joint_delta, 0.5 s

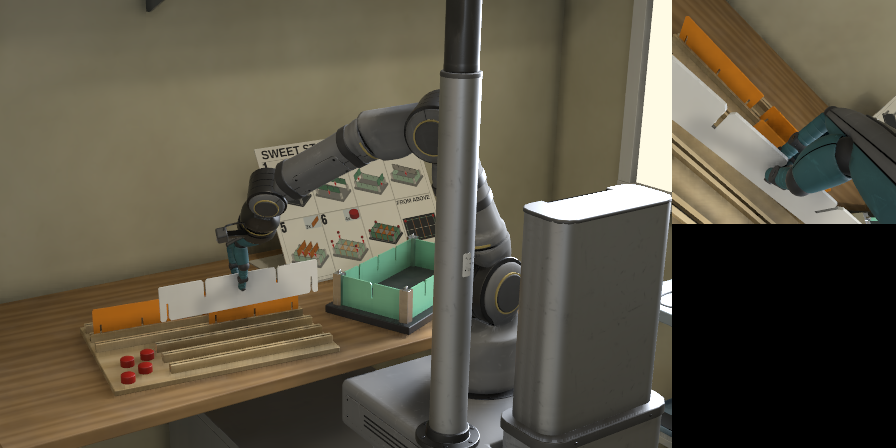R joints -97 13 -60 115 -27 35 67, 424 235 981, 0 1 -100, 99 -12 0, 0, tips 12 32 104, 17 43 106, 4 44 105. Torso joints 530. Base. Camera -1020 942 1597, 81 -50 -30, -53 -85 0

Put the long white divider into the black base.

R491471489500480517493500t502511496i499493497m500498499 B500500500
